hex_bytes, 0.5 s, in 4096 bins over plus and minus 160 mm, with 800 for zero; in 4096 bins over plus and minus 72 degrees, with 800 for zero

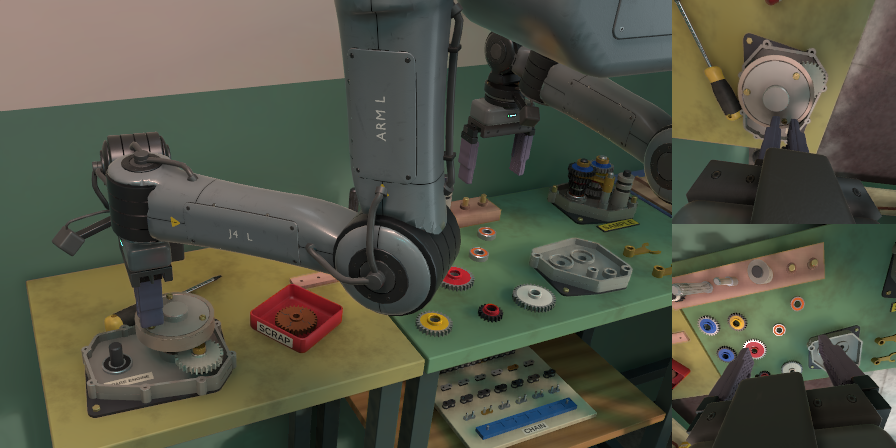R 293 526 1129, 0 100 0, 91 0 41, 94. L -207 580 766, 0 100 0, 39 0 -92, 14. Base. Camera 682, 3 50 87, 100 -5 0

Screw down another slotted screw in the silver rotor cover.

8008008008008008000008037FE8A27FE80368FFFF800800800
